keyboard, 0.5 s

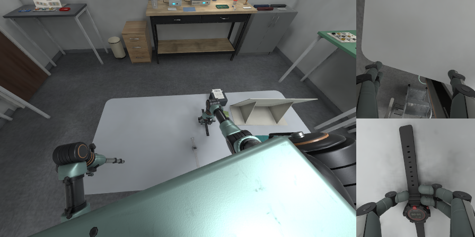R 218 815 477, 0 100 0, -100 0 2, 17, tips 0 -20 130, 12 13 130, -12 16 130. L -362 640 118, 0 100 0, 94 0 34, 126, tips 0 75 145, 12 -74 147, -12 -74 147. Base. Head -20 57. Camera 824, 0 84 54, 100 0 0

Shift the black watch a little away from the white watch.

R> z3 thumb 0 -11 5 index 0 9 4 middle 0 8 3
